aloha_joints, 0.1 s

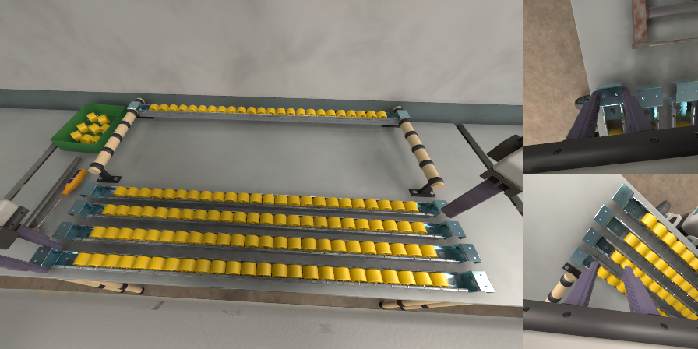R joints 65 84 -63 117 89 -93 2, 362 -402 137, 0 1 -100, -50 86 0, 47. L joints 33 110 -70 118 89 -52 -78, 239 510 22, -1 0 -100, 100 0 -1, 40. Torso joints 385. Base. Head 3 54. Camera 143 4 524, 58 3 -81, 5 -100 0
[0.580, 1.921, -1.222, 2.065, 1.559, -0.908, -1.364, 0.31, 1.138, 1.466, -1.093, 2.047, 1.558, -1.630, 0.043, 0.36, 0.385, 0.000, 0.000, 0.000, 0.050, 0.949]

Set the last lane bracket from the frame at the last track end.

[0.577, 1.913, -1.212, 2.093, 1.534, -0.912, -1.317, 0.23, 1.138, 1.466, -1.093, 2.046, 1.558, -1.630, 0.043, 0.36, 0.385, 0.000, 0.000, 0.000, 0.052, 0.949]
